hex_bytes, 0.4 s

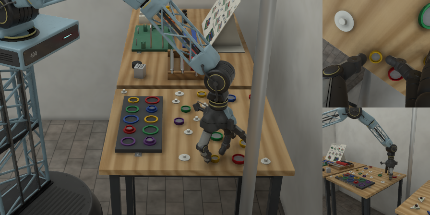R 176 902 1306, 0 100 0, 77 0 64, 42, tips 0 -34 176, 30 117 164, 0 31 178, -30 124 157. Camera 934, 0 49 87, 100 0 0

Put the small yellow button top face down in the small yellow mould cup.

80B801848800800800CEB80086E7FB80082D7DF8007B2801800800800
